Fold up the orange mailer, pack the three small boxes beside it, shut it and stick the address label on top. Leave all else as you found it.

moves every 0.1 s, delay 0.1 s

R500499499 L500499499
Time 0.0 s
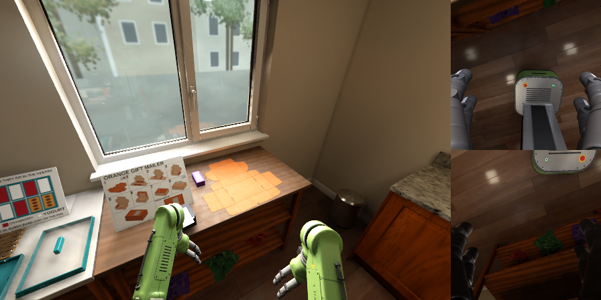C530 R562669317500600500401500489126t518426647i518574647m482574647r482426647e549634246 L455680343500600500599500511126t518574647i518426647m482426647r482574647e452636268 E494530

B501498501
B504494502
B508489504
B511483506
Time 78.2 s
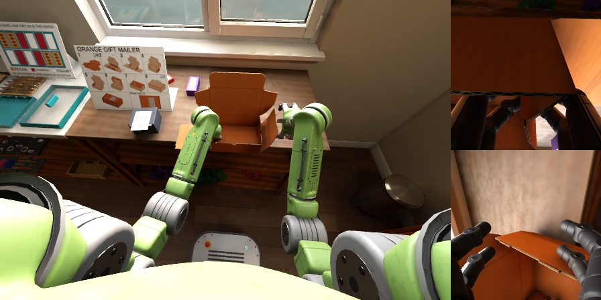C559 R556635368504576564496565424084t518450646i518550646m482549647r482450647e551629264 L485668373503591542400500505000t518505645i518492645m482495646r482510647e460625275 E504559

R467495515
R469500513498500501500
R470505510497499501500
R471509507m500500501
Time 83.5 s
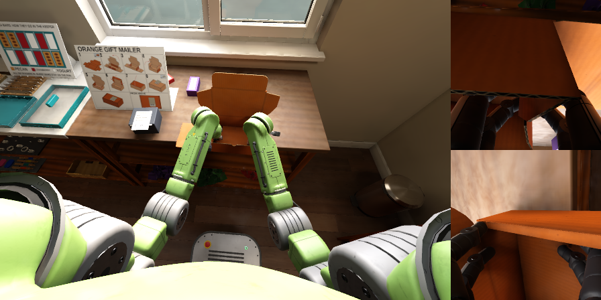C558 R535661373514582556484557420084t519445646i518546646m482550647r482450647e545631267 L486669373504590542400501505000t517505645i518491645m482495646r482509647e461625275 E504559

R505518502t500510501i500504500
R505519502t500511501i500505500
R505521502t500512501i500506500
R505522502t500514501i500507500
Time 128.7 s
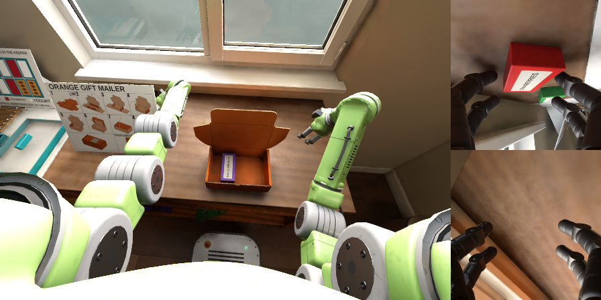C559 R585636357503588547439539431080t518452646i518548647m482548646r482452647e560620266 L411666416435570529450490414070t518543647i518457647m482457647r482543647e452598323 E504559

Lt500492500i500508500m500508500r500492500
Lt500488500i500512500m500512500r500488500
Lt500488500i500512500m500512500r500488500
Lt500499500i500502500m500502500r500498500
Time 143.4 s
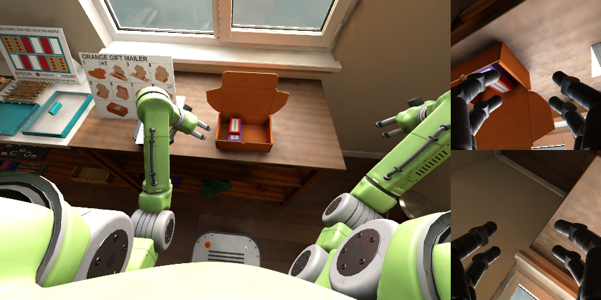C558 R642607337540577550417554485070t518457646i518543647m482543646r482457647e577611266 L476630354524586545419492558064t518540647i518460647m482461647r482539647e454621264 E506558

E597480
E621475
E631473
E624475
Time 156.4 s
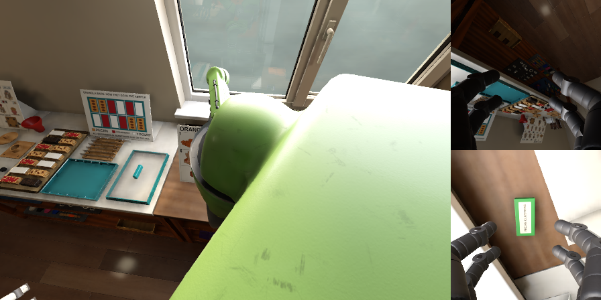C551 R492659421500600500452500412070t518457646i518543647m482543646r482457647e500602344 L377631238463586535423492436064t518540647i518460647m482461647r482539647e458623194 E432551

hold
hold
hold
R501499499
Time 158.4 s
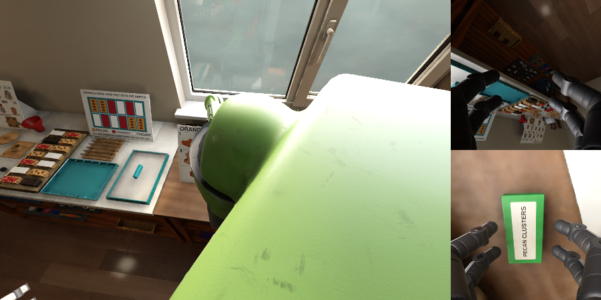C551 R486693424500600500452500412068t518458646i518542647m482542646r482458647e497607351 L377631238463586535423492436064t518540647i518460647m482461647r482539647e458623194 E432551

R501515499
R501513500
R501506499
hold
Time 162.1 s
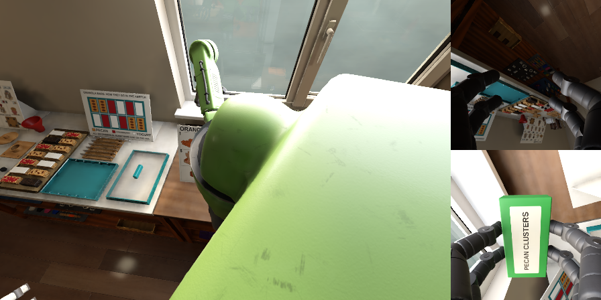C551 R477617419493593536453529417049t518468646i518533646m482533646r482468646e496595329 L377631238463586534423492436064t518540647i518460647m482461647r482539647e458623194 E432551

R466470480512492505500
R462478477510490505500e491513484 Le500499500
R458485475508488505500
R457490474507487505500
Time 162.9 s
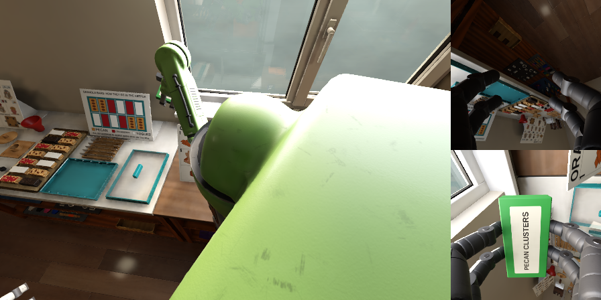C551 R441603399465578551477546414049t518468646i518533646m482533646r482468646e490603315 L377630238463586534423492436064t518540647i518460647m482461647r482539647e458622194 E432551

R457492474506487505500
R459492475506487505500
R463493478505488505500
R470495481504490504500
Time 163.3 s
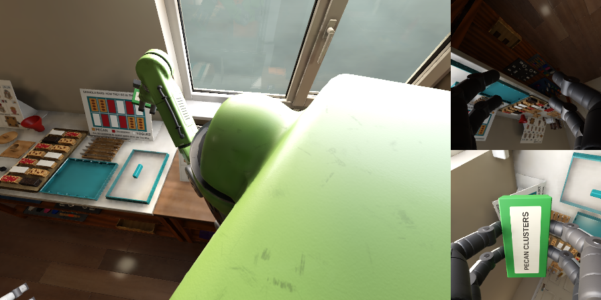C551 R422600389450571550490552415049t518468646i518533646m482533646r482468646e487607311 L377630239463586535423492436064t518540647i518460647m482461647r482539647e458622194 E432551

R483497488502494502500
R495498495501498501500
hold
hold
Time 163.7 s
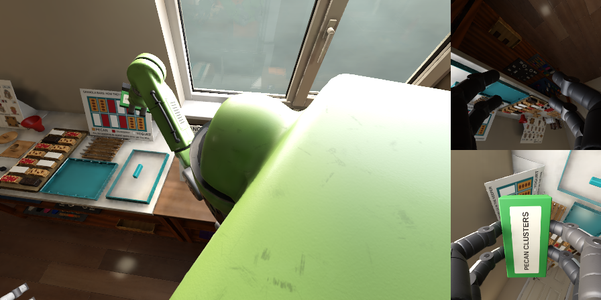C551 R418599386447569549493554416049t518468646i518533646m482533646r482468646e486607310 L377630238463586535423492436064t518540647i518460647m482461647r482539647e458622194 E432551

hold
hold
R501499499 B498500497
B490502487
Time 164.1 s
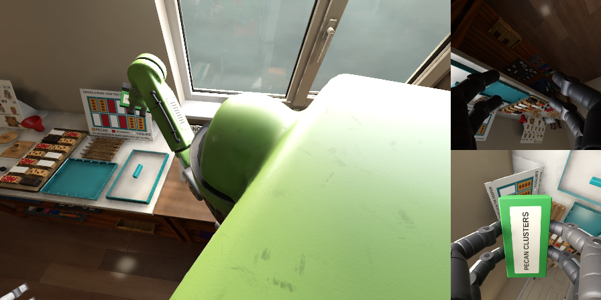C551 R418600386447569549493554416049t518468646i518533646m482533646r482468646e486607310 L377630238463586535423492436064t518540647i518460647m482461647r482539647e459622194 E432551

B479505472
B468508457
B460510446
B453512437
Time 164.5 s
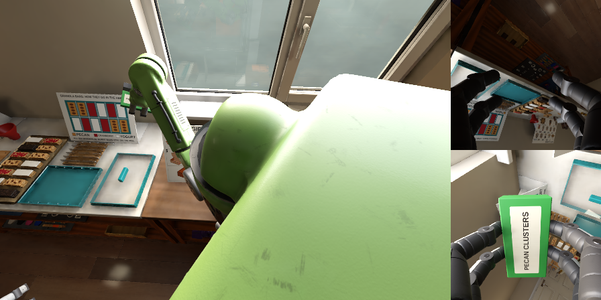C551 R419600386447569549493554416049t518468646i518533646m482533646r482468646e489607308 L379630238463586534423492436064t518540647i518460647m482461647r482539647e461622193 E432551

B448514430
B446515427
B447515428
B449514431
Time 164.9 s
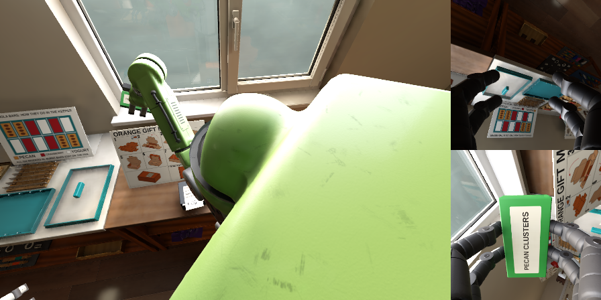C551 R417599386446569549493554416049t518468646i518533646m482533646r482468646e485607309 L377630238462586534423492436064t518540647i518460647m482461647r482539647e457622194 E432551

B454512437
B461510447
B469508458
B479505472
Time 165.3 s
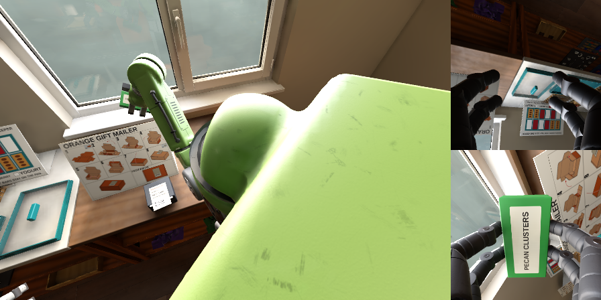C551 R417599386446569549493554416049t518468646i518533646m482533646r482468646e484607310 L376630239462586535423492436064t518540647i518460647m482461647r482539647e456622195 E432551

B490502487
B497498493
B498492487
B495486475
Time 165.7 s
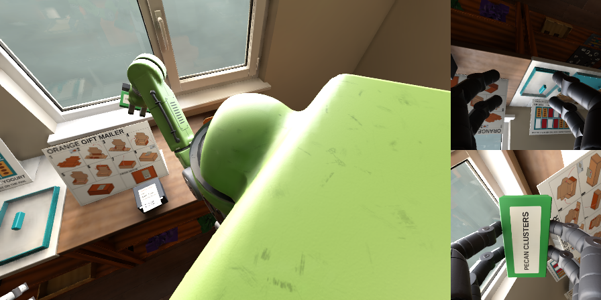C551 R418599387447569549493554416049t518468646i518533646m482533646r482468646e487607311 L377631239463586535423493436064t518540647i518460647m482461647r482539647e459622196 E432551

B491481464
B487475454
B484470445
B482466437
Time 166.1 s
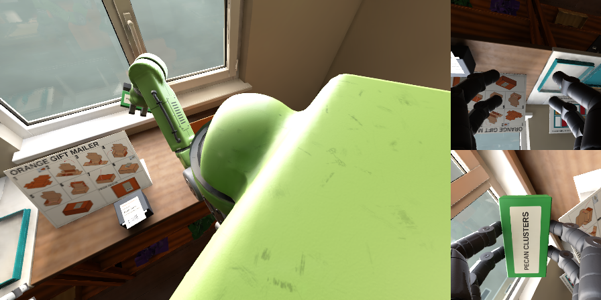C551 R419599386447569549493554416049t518468646i518533646m482533646r482468646e487607310 L378630239463586535423492436064t518540647i518460647m482461647r482539647e460622195 E432551

B480464430
B479462425
B478460423
B478459421
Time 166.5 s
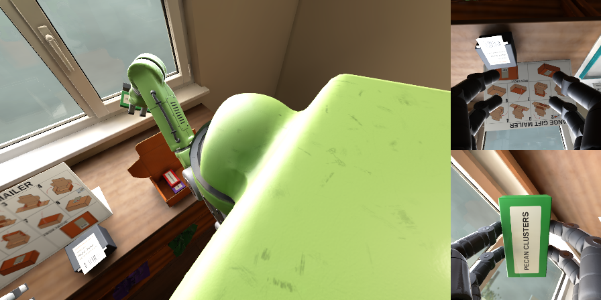C551 R418600386447569549493554416049t518468646i518533646m482533646r482468646e487607310 L377631238463586535423492436064t518540647i518460647m482461647r482539647e459622194 E432551

B478460422
B478460423
B479462428
B481465433
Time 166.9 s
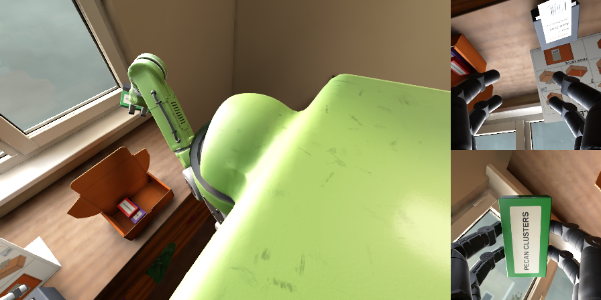C551 R418600386446569548493554416049t518468646i518533646m482533646r482468646e486607309 L377630238462586534423492436064t518540647i518460647m482461647r482539647e458622193 E432551

B483469440
B486473448
B489478458
B492484469
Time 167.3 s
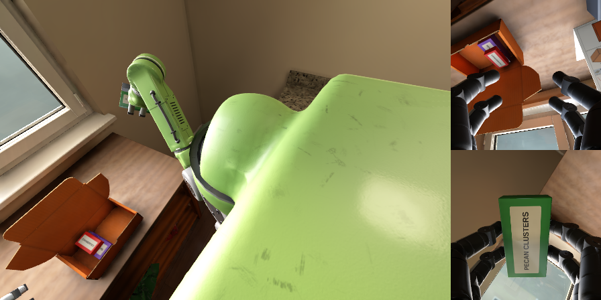C551 R417600386446569548493554416049t518468646i518533646m482533646r482468646e485607309 L376630238462586534423492436064t518540647i518460647m482461647r482539647e457622193 E432551

B495490480
B498495491
L499500497
hold
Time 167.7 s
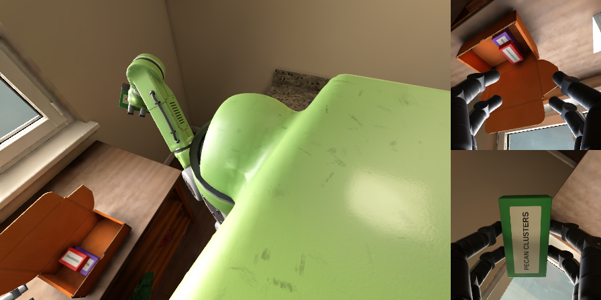C551 R417600386446569548493554416049t518468646i518533646m482533646r482468646e485607309 L376630238462586534423492436064t518540647i518460647m482461647r482539647e457622194 E432551

hold
hold
hold
hold
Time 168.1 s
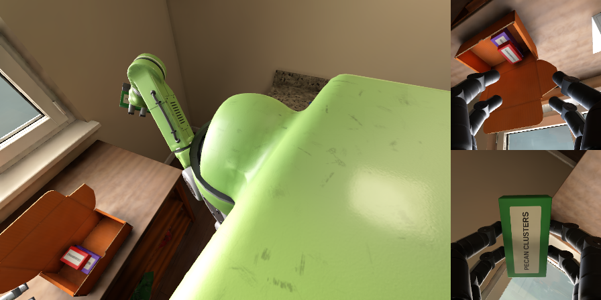C551 R418600386447569549493554416049t518468646i518533646m482533646r482468646e486607310 L377630239463586535423492436064t518540647i518460647m482461647r482539647e459622194 E432551

hold
hold
hold
hold
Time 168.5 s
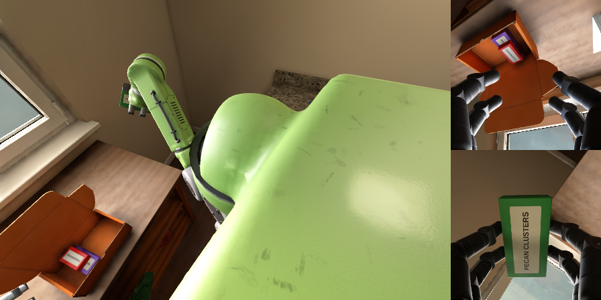C551 R418600386446569549493554416049t518468646i518533646m482533646r482468646e486607310 L377630239463586535423492436064t518540647i518460647m482461647r482539647e458622194 E432551

R501502498e500504500 L501503499e500504500
R502509499e500510500 L502509499e500510500
R502517499e500517500 L501517499e500517500
R501523499e500522499 L501523499e500522500
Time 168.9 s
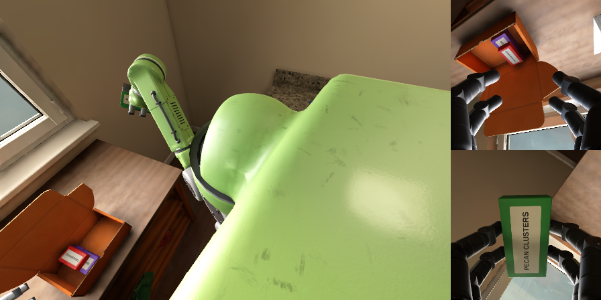C551 R418600386447569549493554416049t518468646i518533646m482533646r482468646e486608310 L377631239462586535423492436064t518540647i518460647m482461647r482539647e458622194 E432551

R500526499e500525499 L501527499e501525500
R500524499e500524500 L500525499e500524500
R501521499e500522500 L500522499e500522500
R502518499e500520501 L501519498e499520500
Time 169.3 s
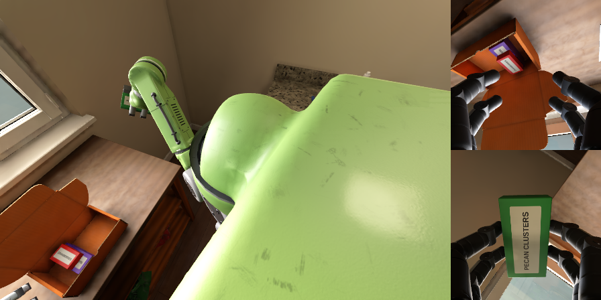C551 R418601386446569549493554416049t518468646i518533646m482533646r482468646e487608309 L377632239463586535423492436064t518540647i518460647m482461647r482539647e459623194 E432551

R502519498e500521500 L502520498e500521500
R501519498e499521500 L501520499e499521500
R501519499e499520501 L501519499e499521501
R501515499e498518502 L501515499e497518501
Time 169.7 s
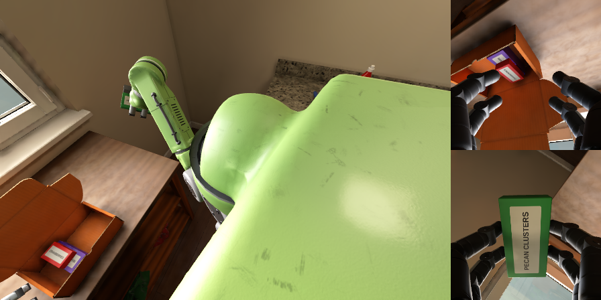C551 R418601386446569549493554416049t518468646i518533646m482533646r482468646e486608309 L377632239463586535423492436064t518540647i518460647m482461647r482539647e459623194 E432551

R501508499e498511502 L500508499e497511501
hold
L501500499
hold
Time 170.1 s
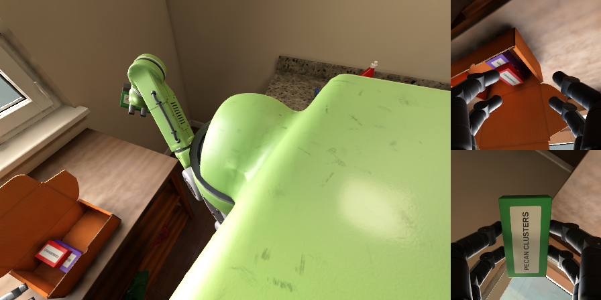C551 R418600386447569549493554416049t518468646i518533646m482533646r482468646e486608310 L377631238463586535423492436064t518540647i518460647m482461647r482539647e458623194 E432551

hold
hold
R500499499 E508500
E528500
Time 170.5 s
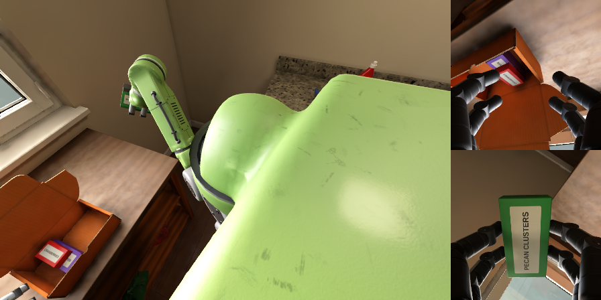C551 R419600387447569549493554416049t518468646i518533646m482533646r482468646e486608310 L377631239463586535423492437064t518540647i518460647m482461647r482539647e458623195 E432551

E559500
E592499
E620499
E640499
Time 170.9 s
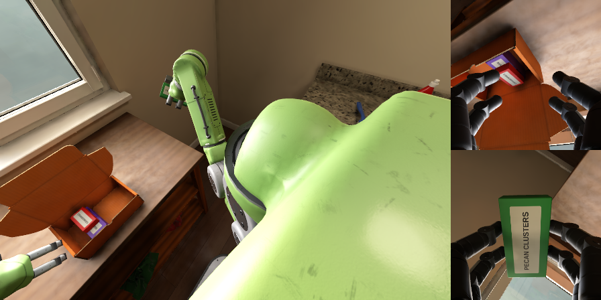C551 R474600405466569564466554423049t518468646i518533646m482533646r482468646e513608310 L386631279476586545407492465064t518540647i518460647m482461647r482539647e448623210 E451551

E651499
E650499
E639499
E617499
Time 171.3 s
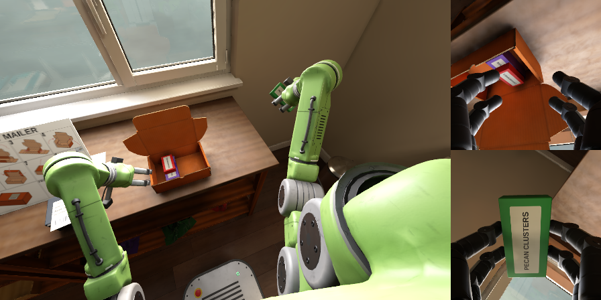C551 R583600386511569572426554459049t518468646i518533646m482533646r482468646e558608287 L438631338508586550404492528064t518540647i518460647m482461647r482539647e447623246 E488551

E586499
E551500
hold
hold
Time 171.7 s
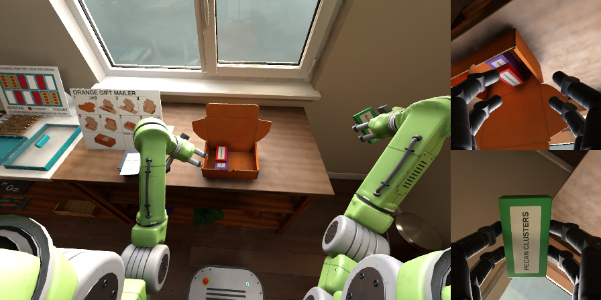C551 R625600356531569565418554482049t518468646i518533646m482533646r482468646e572608268 L472631352522586546417492555064t518540647i518460647m482461647r482539647e453623261 E505551

hold
hold
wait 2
R485504500496495500500
R471510501492491499500e494504503
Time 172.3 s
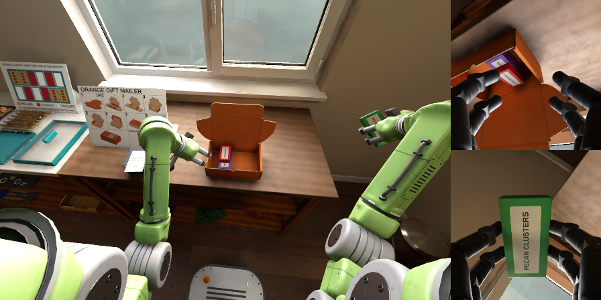C551 R626600354531570565418554482049t518468646i518533646m482533646r482468646e572608267 L473631352523586546417492556064t518540647i518460647m482461647r482539647e453623261 E505551

R463514501490488499500e491505503
R459516502489486499500e490502503
R457516502489486499500
R457517502488486499500e489499504
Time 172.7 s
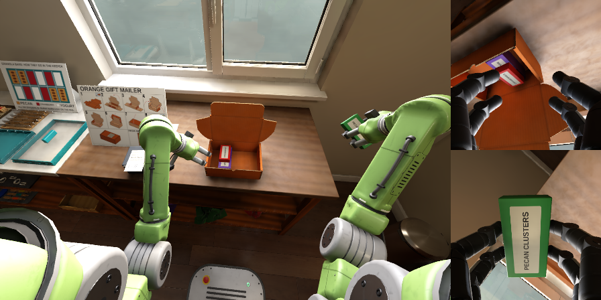C551 R609607355521578559424551459049t518468646i518533646m482533646r482468646e567609268 L473630352523586546417492556064t518540647i518460647m482461647r482539647e454622262 E505551

R457516502488486500500e491499507
R457517502488486500500e490499508
R458517503488485499500
R458517503488485499500
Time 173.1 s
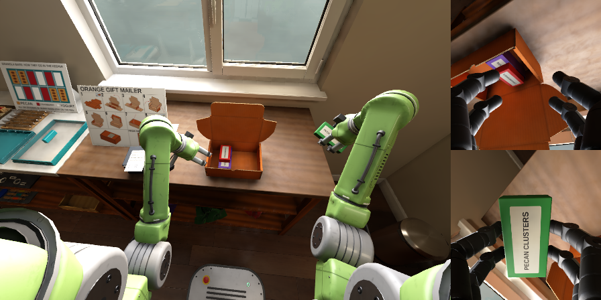C551 R591615356511587547436543437049t518468646i518533646m482533646r482468646e562609271 L473630352523586546417492556064t518540647i518460647m482461647r482539647e454622262 E505551

R457516502488486500500
R457516502489486500500
R458517502489486500500
R458517502489486499500
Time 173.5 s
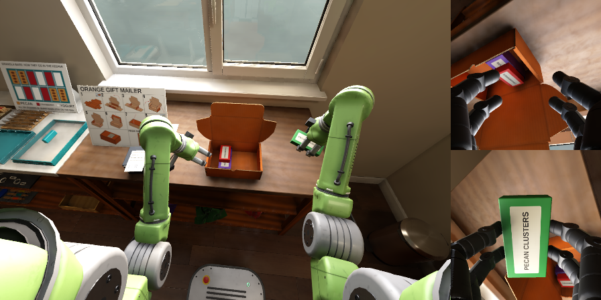C551 R572623357504594533452531418049t518468646i518533646m482533646r482468646e557606274 L473630352523586546417492556064t518540647i518460647m482461647r482539647e454623261 E505551

R458516503489486499500
R458517503488486500500
R457517503488486500500
R457517503489486499500
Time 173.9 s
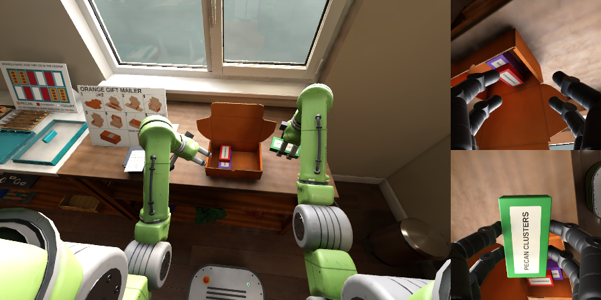C551 R554631358500599516471515406049t518468646i518533646m482533646r482468646e551602280 L473630352523586546417492556064t518540647i518460647m482461647r482539647e454623261 E505551

R457518504490487499500
R456520506492489500500e483491517 Le500501501
R457522509495493500500
R460523512497496500500
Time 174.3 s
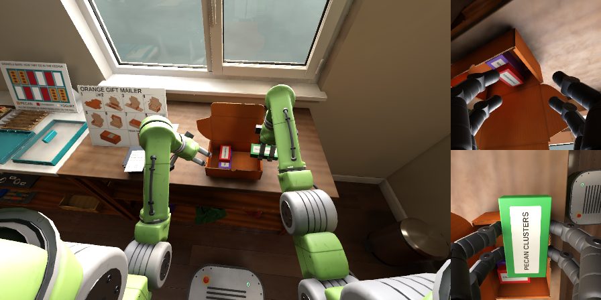C551 R535640360500600501489501401049t518468646i518533646m482533646r482468646e544599287 L473631352523586546417492556064t518540647i518460647m482461647r482539647e454623261 E505551

R465522512
R472518511
R485510506
R496502501502500501500
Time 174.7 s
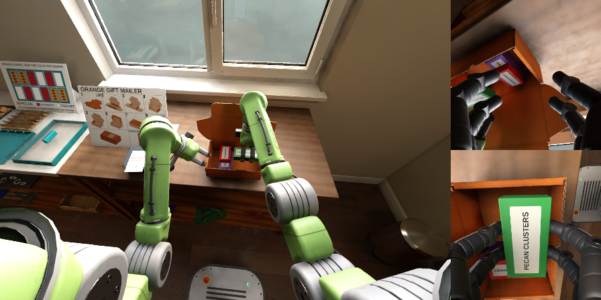C551 R521649365501600498491498400049t518468646i518533646m482533646r482468646e538601292 L473631352523586546417492556064t518540647i518460647m482461647r482539647e454623261 E505551

R501499499
hold
hold
hold
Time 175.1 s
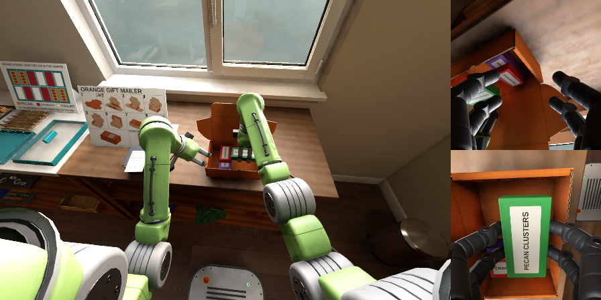C551 R521649366500600500491500400049t518468646i518533646m482533646r482468646e538601292 L473631352523586546417492556064t518540647i518460647m482461647r482539647e454623261 E505551

R501500500
R502499499
hold
hold
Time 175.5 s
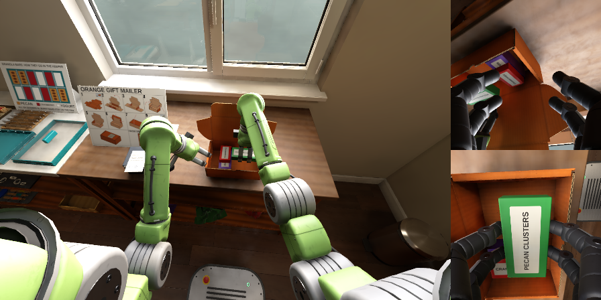C551 R521649366500600500491500400049t518468646i518533646m482533646r482468646e539602292 L473631352523586546417492556064t518540647i518460647m482461647r482539647e454623261 E505551

hold
hold
R502511503
R503523506500499500500
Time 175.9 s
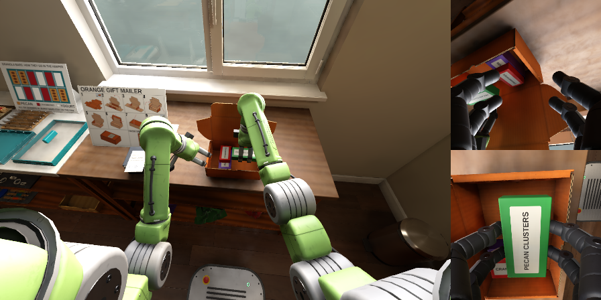C551 R521651366500600500491500400049t518468646i518533646m482533646r482468646e539602292 L473631352523586546417492556064t518540647i518460647m482461647r482539647e454623261 E505551

R503528506
R502527505500499500500
R501525504501499500500
R501523502
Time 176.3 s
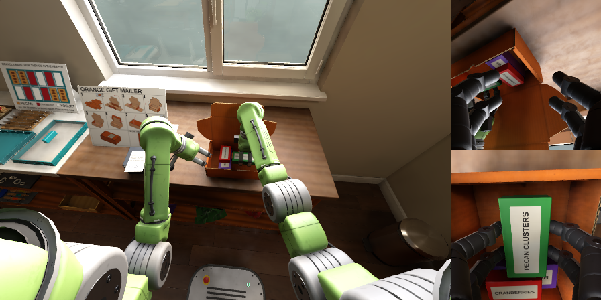C551 R522663369500600499493499400049t518468646i518533646m482533646r482468646e539607294 L473631352523586546417492556064t518540647i518460647m482461647r482539647e454623261 E505551

R501519500
R500514499
R500510499
R500508499
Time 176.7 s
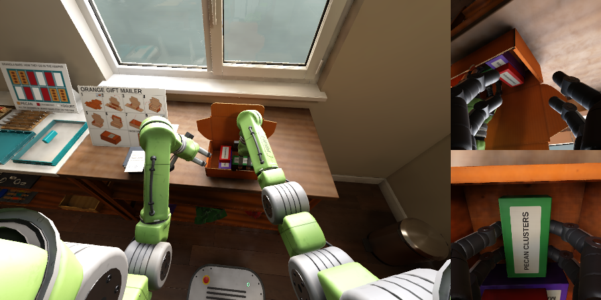C551 R522670369500600500493500400049t518468646i518533646m482533646r482468646e539610294 L473631352523586546417492556064t518540647i518460647m482461647r482539647e454623261 E505551

R500504499
R500501499t500510498i500486497m500485497r500514497
Rt500503499i500495499m500495499r500505499
Rt500499500i500501500m500501500r500499500
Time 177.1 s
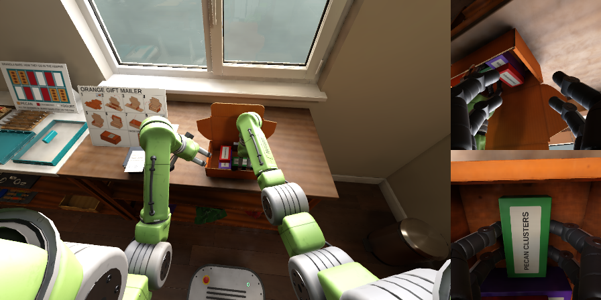C551 R522672369500600500493500400051t518467646i518534646m482533646r482467646e539611294 L473631352523586546417492556064t518540647i518460647m482461647r482539647e454623261 E505551

R501499499t500499500i500501500m500501500r500499500
Rt500499500i500501500m500502500r500499500
Rt500498500i500502500m500502500r500498500
Rt500497500i500503500m500502500r500497500
Rr500498500
Ri500501500r500498500
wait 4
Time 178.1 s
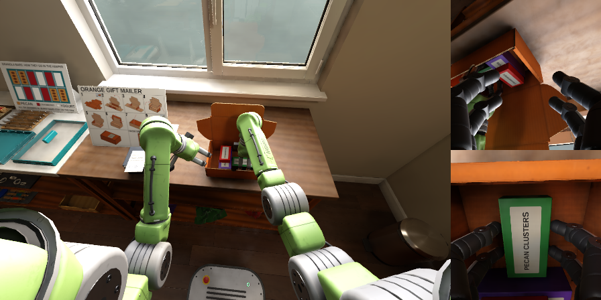C551 R522672370500600500493500400059t518463646i518538646m482537646r482463646e539611294 L473631352523586546417492556064t518540647i518460647m482461647r482539647e454623261 E505551

R500499498
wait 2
R500499499
hold
R500497499 L500498500500501500500t500497500i500503500m500503500r500497500
R500486499 L499493508500506501500t500491500i500508500m500508500r500492500
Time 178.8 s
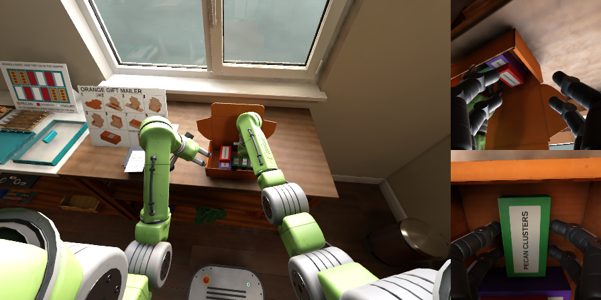C551 R522671369500600500493500400059t518463646i518538646m482537646r482463646e539611294 L473631352523586545418492556063t518540647i518460647m482461647r482539647e454623262 E505551

R501474499 L498487516499511502500t500488500i500512500m500512500r500488500
R501467498 L497483520499514502500t500488500i500512500m500512500r500488500
R503465495 L497482521499514503500t500497499i500503499m500503499r500497499
R506461489 L497482522500514503500t500492498i500510498m500510498r500490498
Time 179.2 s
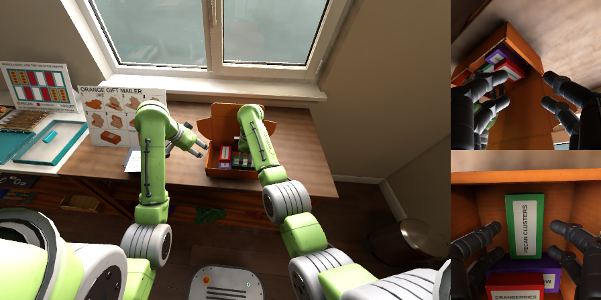C551 R523659369500600501493501400059t518463646i518538646m482537646r482463646e539606293 L472625360528588539430491571039t518527647i518472647m482473646r482527646e453616274 E505551

R510458485499500501500t500502500i500497500m500497500r500503500 L497481521500515503500t500497500i500504500m500503500r500497500
R516457487500499502500t500508500i500492500m500492500r500508500 L497482520500515502500t500495499i500508499m500507499r500493499
R522457492501498504500t500512500i500488500m500488500r500512500 L497484520500514502500t500501501i500500501m500499501r500501501
R527459499502498506500t500505500i500496500m500496500r500504500 L498487521500514503500m500499501r500501501
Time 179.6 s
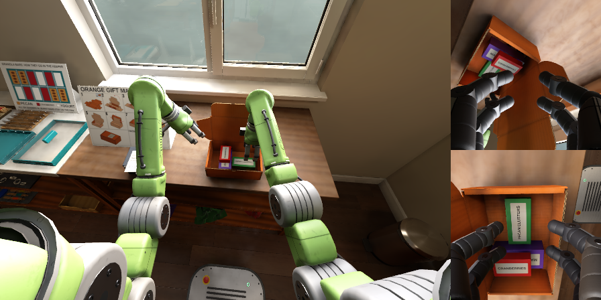C551 R529640364497600503494502400045t518470646i518531647m482530646r482469647e543599289 L471618370533589531448490585029t518523646i518478646m482478646r482522646e452606287 E505551

R531462504503497508500t500504500i500493499m500493499r500507499 L499490521500514503500t500501501
R533463506503496509500i500498500m500498500r500502500 L500493520500514503500i500499500
R533463507503496509500i500497500r500503500 L500495519500514503500
R533463510503497509500t500507498i500490498m500491498r500510498 L500497518500514503500
